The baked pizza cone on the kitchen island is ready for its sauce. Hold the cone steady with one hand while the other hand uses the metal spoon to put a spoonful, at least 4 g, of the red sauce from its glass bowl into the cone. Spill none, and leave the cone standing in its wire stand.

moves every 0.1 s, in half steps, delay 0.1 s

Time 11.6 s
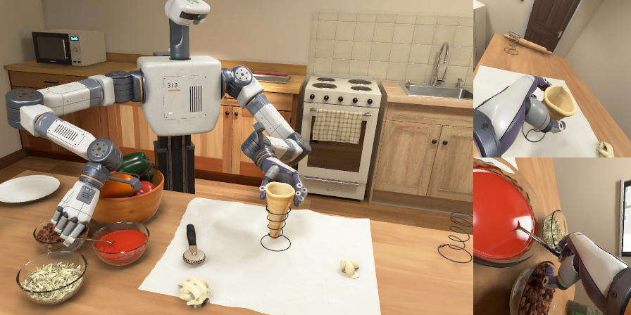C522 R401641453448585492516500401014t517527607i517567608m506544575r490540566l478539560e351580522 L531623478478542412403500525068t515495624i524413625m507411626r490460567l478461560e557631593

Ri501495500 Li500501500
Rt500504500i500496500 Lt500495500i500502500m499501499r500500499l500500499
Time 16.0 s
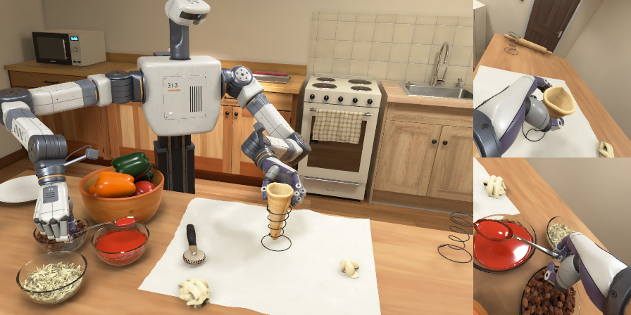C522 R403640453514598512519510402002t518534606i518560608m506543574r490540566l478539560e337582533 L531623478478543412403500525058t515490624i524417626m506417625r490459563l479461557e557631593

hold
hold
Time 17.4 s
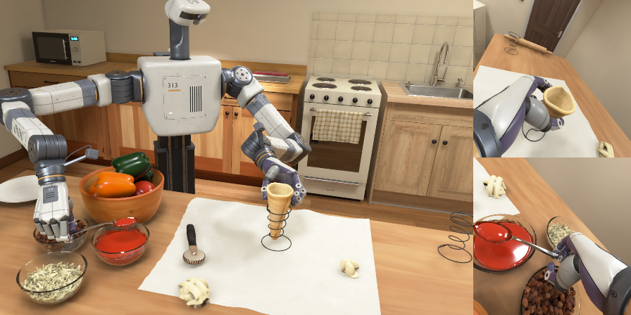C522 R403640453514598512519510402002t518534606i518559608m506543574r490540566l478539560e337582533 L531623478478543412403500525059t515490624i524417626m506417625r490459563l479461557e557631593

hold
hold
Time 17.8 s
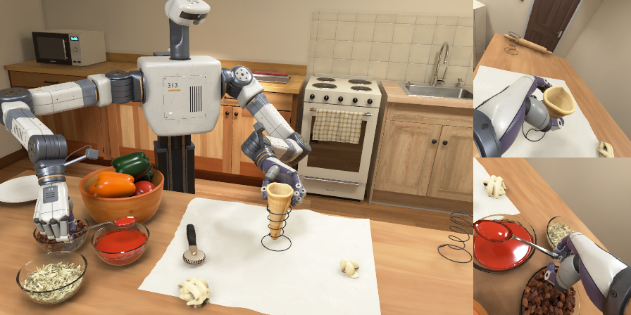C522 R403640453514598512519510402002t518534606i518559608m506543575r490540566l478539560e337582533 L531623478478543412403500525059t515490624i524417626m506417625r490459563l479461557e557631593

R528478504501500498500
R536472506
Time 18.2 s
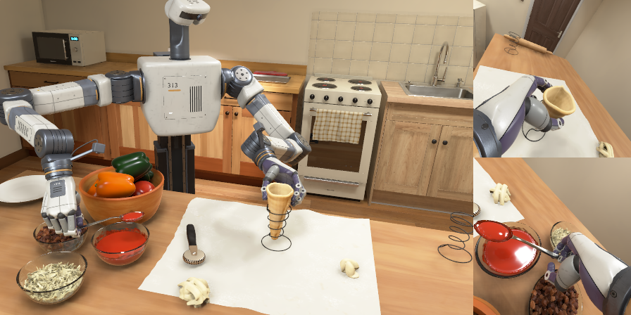C522 R409636454515598513519510402002t518534606i518559608m506543574r490540566l478539560e339581532 L531623478478543412403500524059t515490624i524417626m506417625r490459563l479461557e557631593

R575458511501498498500
R581456512
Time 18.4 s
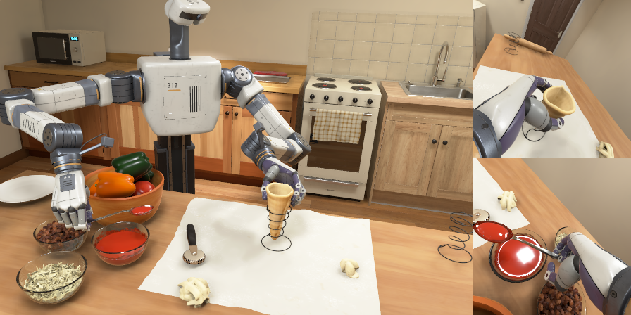C522 R416632455515598514520510403002t518534606i518559608m506543574r490540566l478539560e341581530 L531623478478543412403500524059t515490624i524417626m506417625r490459563l479461557e557631593

R590458514502498500500e545482463
R590458514500498500500i500499499e553476463
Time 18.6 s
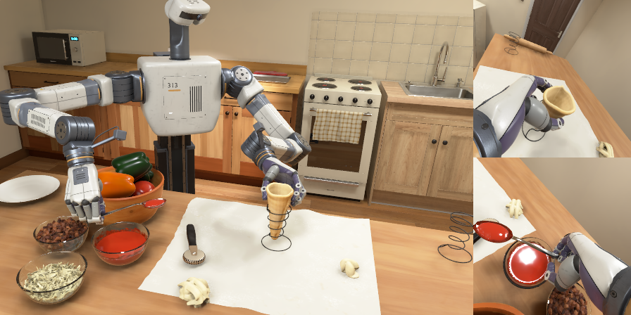C522 R424628456516598514521511403002t518534606i518559608m506543574r490540566l478539560e345580527 L531623478478543412403500524059t515490624i524417626m506417625r490459563l479461557e557631593

R592460515500498500500m501500502e553480465
R592462515500498500500
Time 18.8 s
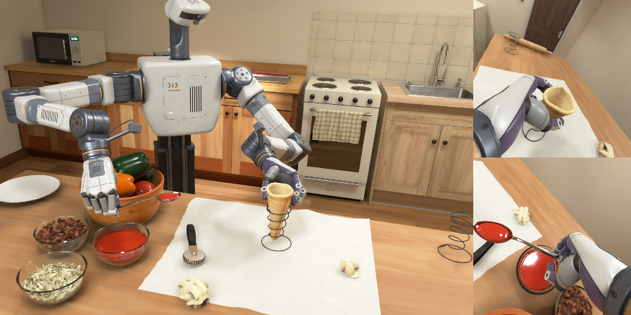C522 R433624457516598514521511403002t518534606i518560608m506543574r490540566l478539560e350577523 L531623478478543412403500524059t515490624i524417626m506417625r490459563l479461557e557631593

R594464515
R594468515500498500500m500501501
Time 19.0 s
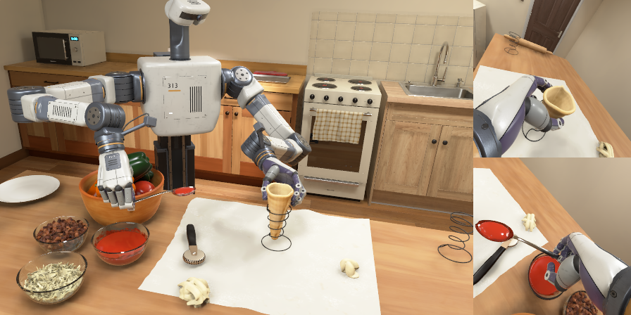C522 R442620459515598514522511403002t518534606i518560608m507543575r490540566l478539560e355576519 L531623478478543412403500524059t515490624i524417626m506417625r490459563l479461557e557631593

R594476515500496498500i500498499
R596484514
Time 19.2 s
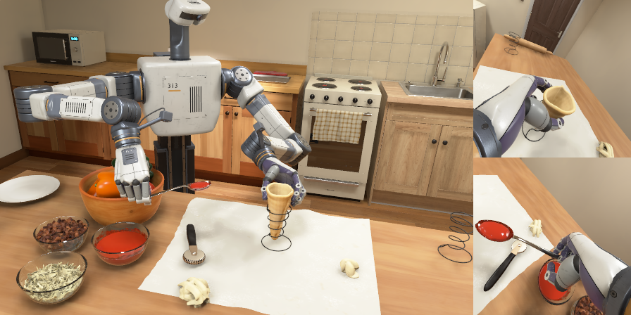C522 R452617460515598514523511403002t518534606i518560608m507543575r490540566l478539560e362574516 L531623478478543412403500524059t515490624i524417626m506417625r490459563l479461557e557631593

R598492516
R598496516500498500500
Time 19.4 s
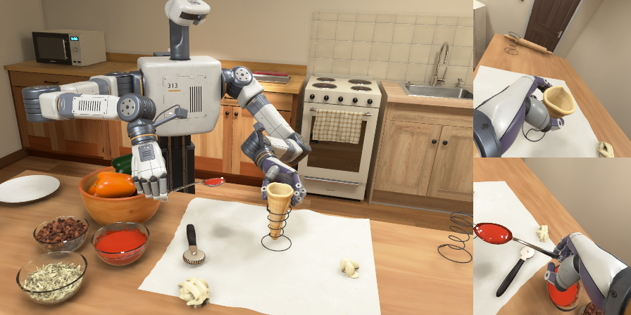C522 R461616462516598515524511403002t518534606i518560608m507544575r490540566l478539560e369574513 L531623478478543412403500524059t515490624i524417626m506417625r490459563l479461557e557631593

R598500516m499500501
R596502514500498500500
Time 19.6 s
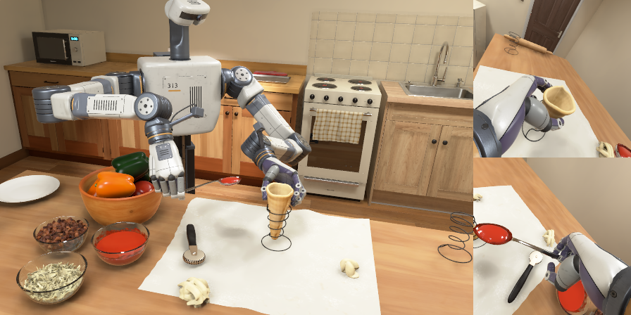C522 R471616464515598515525511404002t518534606i518560608m507544575r490540566l478539560e377573511 L531623478478543412403500524059t515490624i524417626m506417625r490459563l479461557e557631593

R590506514
R581508514500498500500
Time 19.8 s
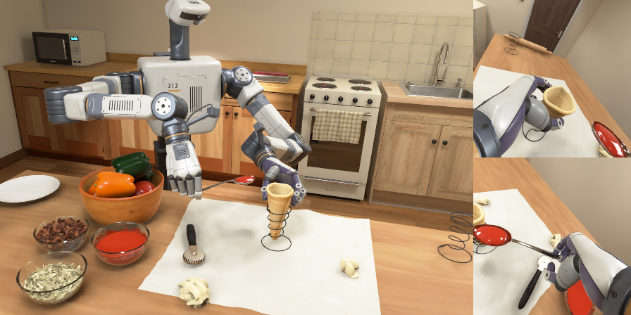C522 R481616465515598515525511404002t518534606i518560608m506544575r490540566l478539560e386573509 L531623478478543412403500524059t515490624i524417626m506417625r490459563l479461557e557631593

R564506512
R554504510500498498500i500498498
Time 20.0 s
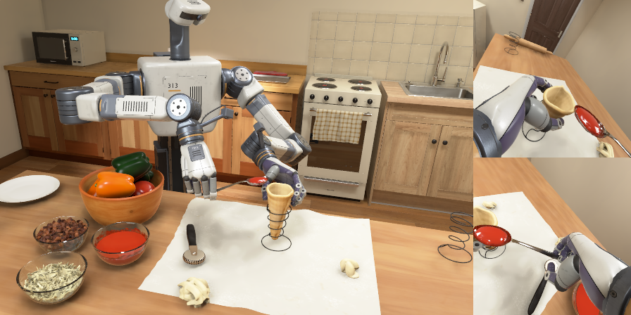C522 R488617466515598515526511404002t518534606i518560608m506544575r490540566l478539560e393573509 L531623478478543412403500524059t515490624i524417626m506417625r490459563l479461557e557631593

R538504505
R526504504
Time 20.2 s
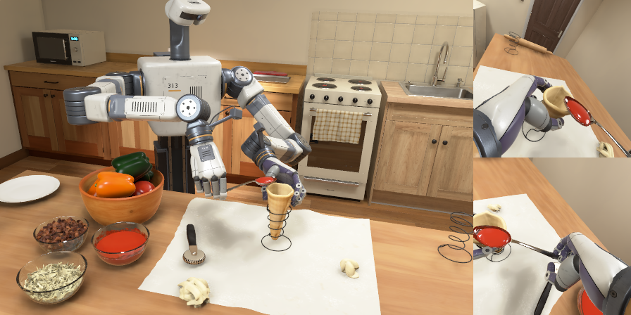C522 R493617467515598515526511404002t518534606i518560608m506544575r490540566l478539560e399573508 L531623478478543412403500524059t515490624i524417626m506417625r490459563l479461557e557631593

R513502501m499500500
hold
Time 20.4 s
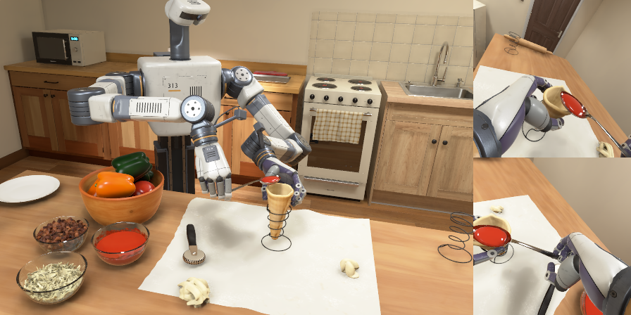C522 R496617467515598515526511404002t518534606i518559608m506544575r490540566l478539560e401573509 L531623478478543412403500524059t515490624i524417626m506417625r490459563l479461557e557631593

R500498500
Rm500500501
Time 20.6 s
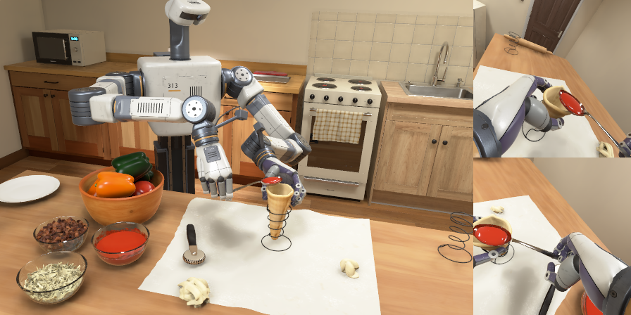C522 R496618467515598515526511404002t518534606i518559608m505543574r490540566l478539560e402573509 L531623478478543412403500525059t515490624i524417626m506417625r490459563l479461557e557631593

Ri500499498
hold
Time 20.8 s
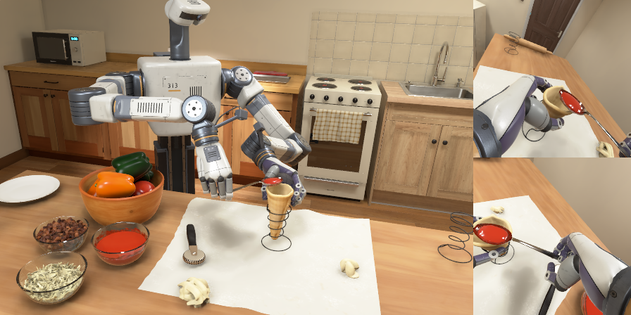C522 R496617467515598515526511404002t518534606i518559608m506543574r490540566l478539560e402573509 L531623478478543412403500525059t515490624i524417626m506417625r490459563l479461557e557631593

hold
R500496500499500502500i500499499m501501501
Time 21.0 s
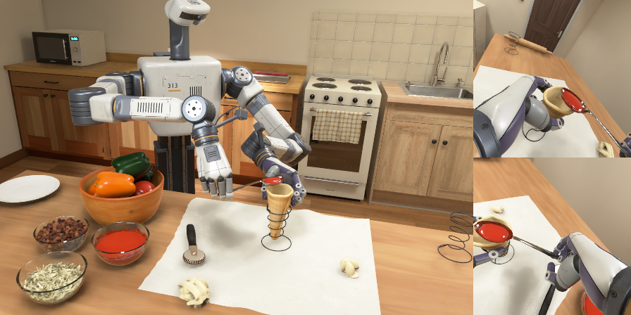C522 R496617467515598515526511404002t518534606i518559607m506543574r490540566l478539560e402573509 L531623478478543412403500525059t515490624i524417626m506417625r490459563l479461557e557631593

R500492500496500507500
R502484500495500514500
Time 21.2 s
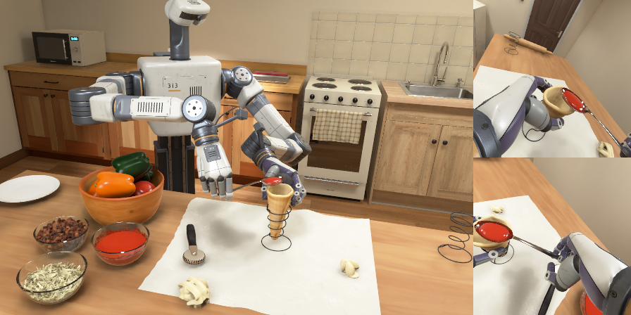C522 R496617467514598514526510404002t518534606i518560608m506544574r490540566l478539560e402573509 L531623478478543412403500525059t515490624i524417626m506417625r490459563l479461557e557631593

R503478497492500520500m500500501
R505472497491500525500
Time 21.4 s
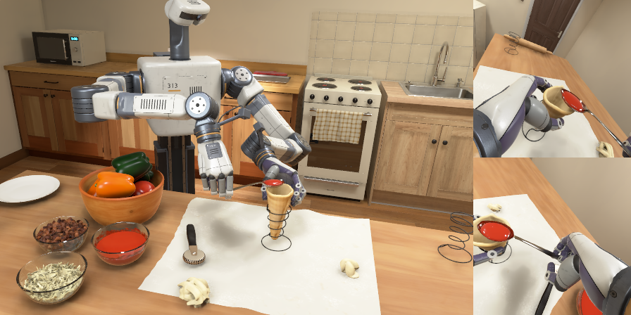C522 R496615467509599513526510404002t518534606i518560608m507544574r490540566l478539560e404571509 L531623478478543412403500524059t515490624i524417626m506417625r490459563l479461557e557631593

R503472497489500525500
R503472497489500525500
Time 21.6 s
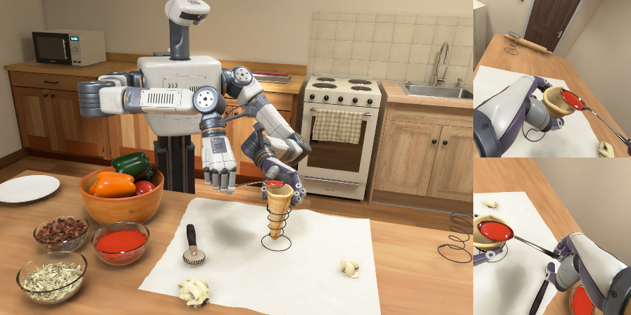C522 R496613466500600509525509404002t518534606i518560608m507544574r490540566l478539560e408568510 L531623478478543412403500524059t515490624i524417626m506417625r490459563l479461557e557631593

R503472497489500525500m499500501
R506470499490500527500
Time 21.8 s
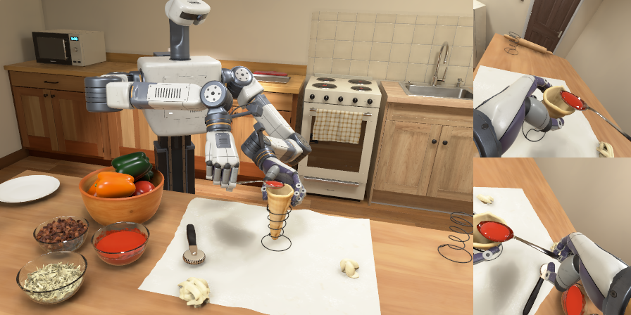C522 R496610466492599506524508403002t518534606i518560608m507544574r490540566l478539560e412565511 L531623478478543412403500524059t515490624i524417626m506417625r490459563l479461557e557631593

R508470500490500527500
R513470503488500529500i500498499
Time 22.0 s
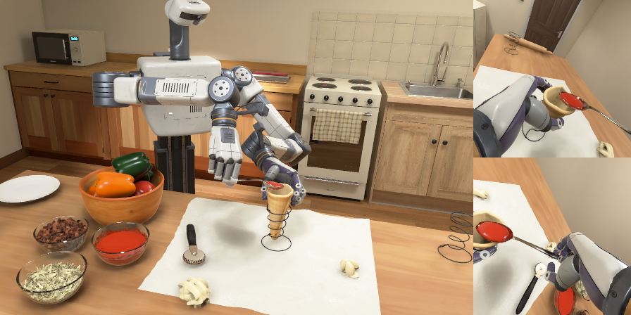C522 R496607466483598502523507403002t518534606i518560608m506544574r490540566l478539560e417562512 L531623478478543412403500524059t515490624i524417626m506417625r490459563l479461557e557631593

R518470506488500529500
R518468508489500531500
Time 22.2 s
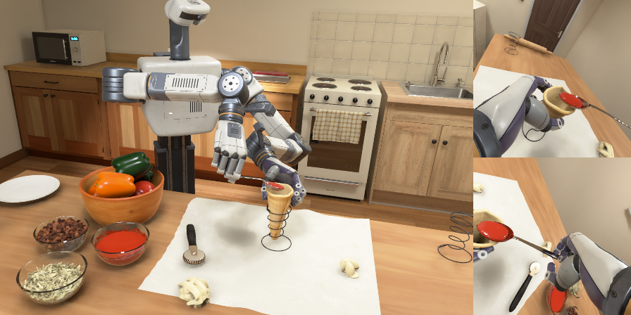C522 R497604466473596499523505403002t518534606i518560608m506543574r490540566l478539560e423560514 L531623478478543412403500524059t515490624i524417626m506417625r490459563l479461557e557631593

R518468506489500531500m500500501
R516470507488500529500e565494532
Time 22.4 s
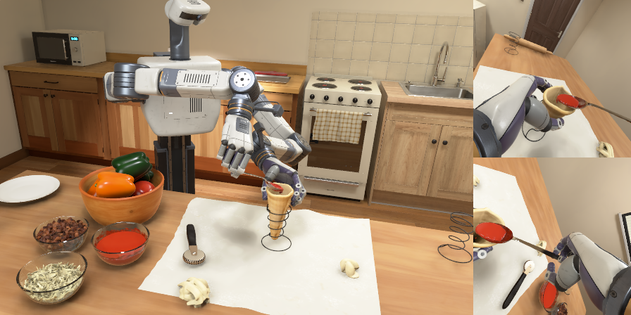C522 R498601466462593495522504403002t518534606i518560608m506543574r490540566l478539560e429558517 L531623478478543412403500524059t515490624i524417626m506417625r490459563l479461557e557631593

R516472507488498527500e560502529
R514476507489498525500e548506528
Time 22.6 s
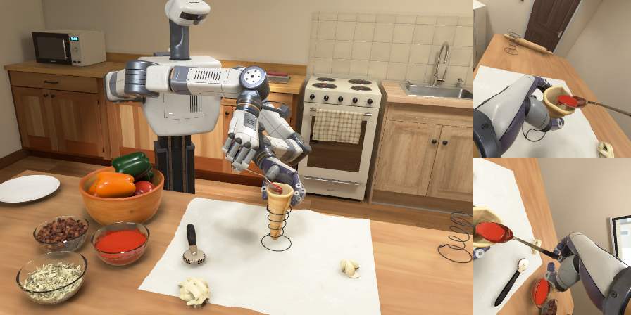C522 R499598467453588492522503402002t518534606i518560608m506543574r490540566l478539560e436557521 L531623478478542412403500524059t515490624i524417626m506417625r490459563l479461557e557631593

R512480505492500518500e540506523
R505488503495500512500
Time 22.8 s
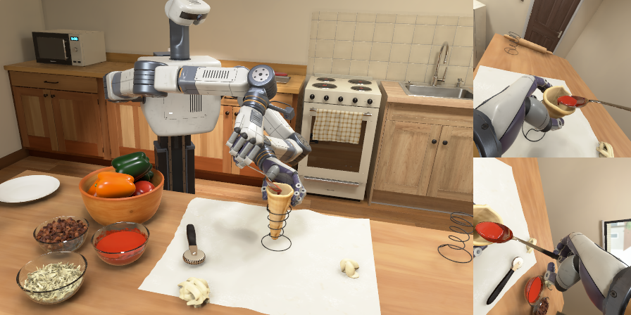C522 R501595467446583488523501403002t518534606i518560608m506543574r490540566l478539560e441557523 L531623478478543412403500524059t515490624i524417626m506417625r490459563l479461557e557631593

Ri500498498
hold
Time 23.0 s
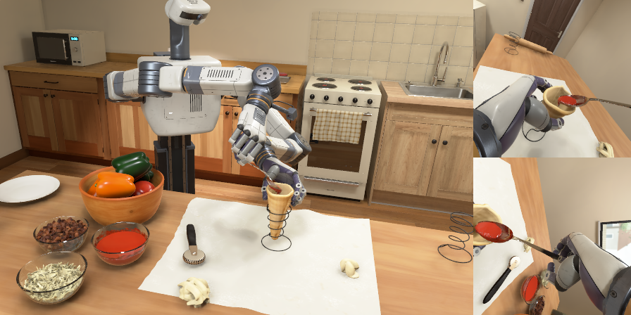C522 R501594468443581487522500403002t518534606i518560608m506543574r490540566l478539560e444557525 L531623478478542412403500524059t515490624i524417626m506417625r490459563l479461557e557631593

R500500500
hold
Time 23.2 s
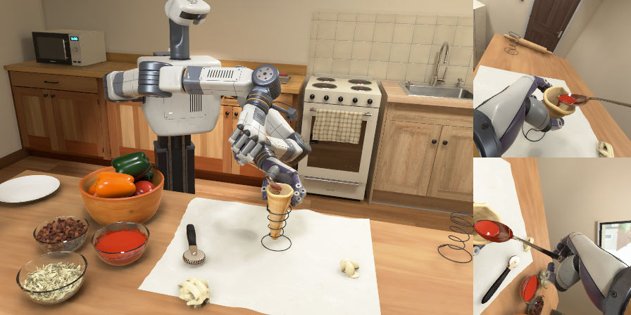C522 R501594467443581487522500403002t518534606i518559607m506543574r490540566l478539560e444557525 L531623478478543412403500525059t515490624i524417626m506417625r490459563l479461557e557631593

Ri500499499m501501501
hold
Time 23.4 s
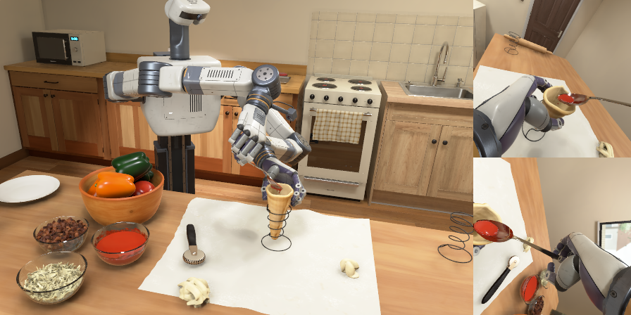C522 R501594467443581487522500403002t518534606i518559607m506543574r490540566l478539560e444557525 L531623478478543412403500525059t515490624i524417626m506417625r490459563l479461557e557631593

hold
hold
